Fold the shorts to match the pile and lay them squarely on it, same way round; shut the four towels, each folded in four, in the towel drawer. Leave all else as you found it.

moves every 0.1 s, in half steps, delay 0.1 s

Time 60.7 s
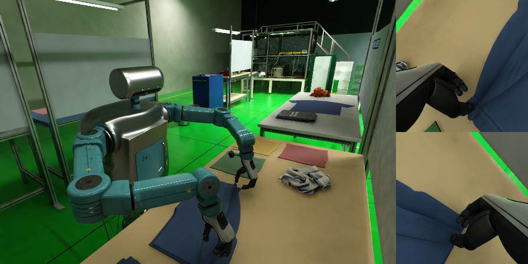C520 R505643377467592523576540448027t515526624i521567625m504568625e432585358 L545651467461588527427452549026t515474624i521433626m504433625e529589537

R490500531489500483500 L490484490487500480500
R489500534489500483500 L483488490485500479500
R485502535489500483500 L473490492485500479500
R481504537489500483500 L463492491485500481500e499496520
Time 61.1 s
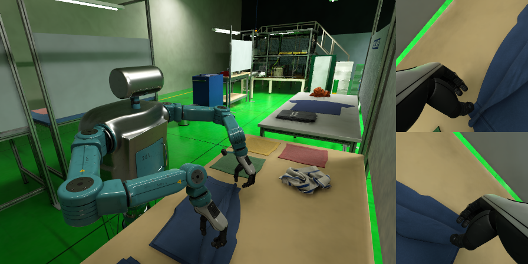C520 R504643384479597515580525446027t515526624i521567625m504568625e428585357 L544647464475595518421469553026t515474624i521433626m504433625e529587542

R481504537489500483500 L456494492486500483500
R482504534490500485500 L451494492488500482500
R483506531491500487500 L451496492489500483500
R483508528492500491500 L454496493491500487500
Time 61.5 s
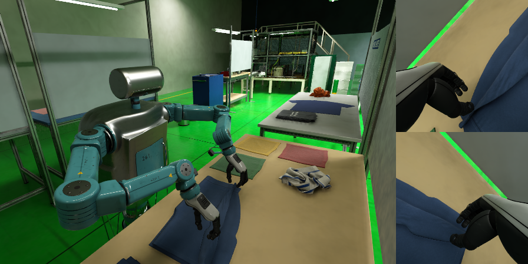C520 R500643391491599507582511444027t515526624i521567625m504568625e426587356 L535646462489599508418487555026t515474624i521433626m504433625e528588545

R486506526492500491500 L458498495492500488500
R489504522494500492500 L463500496494502492500
R491504518496500493500 L471500496496502493500
R495504511 L483500497497500495500
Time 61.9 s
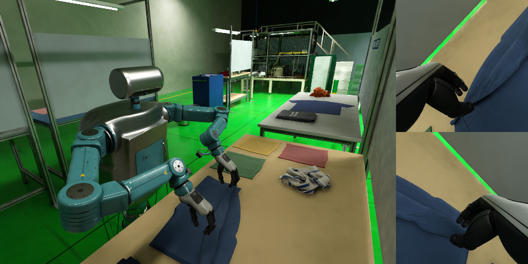C520 R497645396499600501583502444027t515526624i521567625m504568625e427589357 L527645461498600502417497556026t515474624i521433626m504433625e528590544

hold
hold
hold
R493506497e496496498 L500504510
R486514497e489496495 L496510519
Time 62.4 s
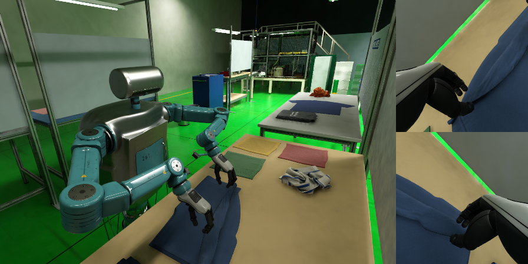C520 R497645398500600500583500444027t515526624i521567625m504568625e427590357 L524645460500600500417500556026t515474624i521433626m504433625e528591544

R481522496e482506495 L493520529
R478528496 L493526532
R479534497 L493532529501500502500
R483536497 L495534525
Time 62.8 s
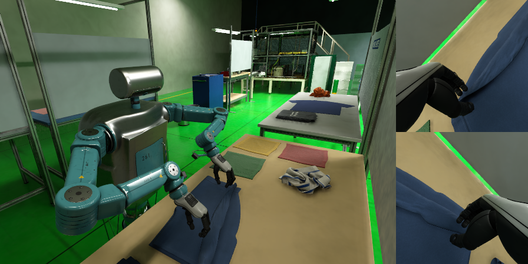C520 R493649397500600500583500444027t515526624i521567625m504568625e424591356 L523649465500600500417500556026t515474624i521433626m504433625e527592549

R489536495 L496538519
R492536496 L498538516e495514513
R496532498 L500534510e497510507
R497526499 L499528506
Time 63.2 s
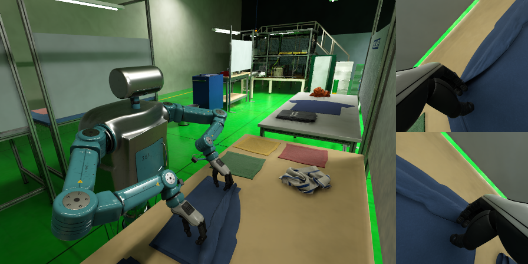C520 R490657396500600500583500444027t515526624i521567625m504568625e422595356 L523657470500600500417499556026t515474624i521433626m504433625e526596553

L498516501
R500504500 L500506500
hold
hold
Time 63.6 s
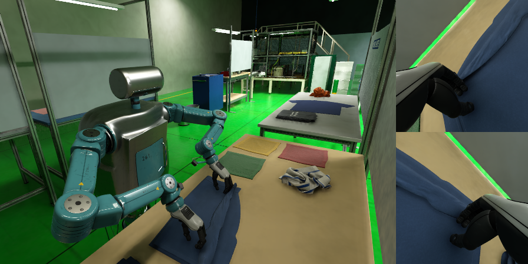C520 R490660396500600500583500444027t515526624i521567625m504568625e421596356 L522660470500600500417499556026t515474624i521433626m504433625e525597553

R503500498 L504500495
R508500494 L508498490
R513500491 L512498485
R515500490 L512500482
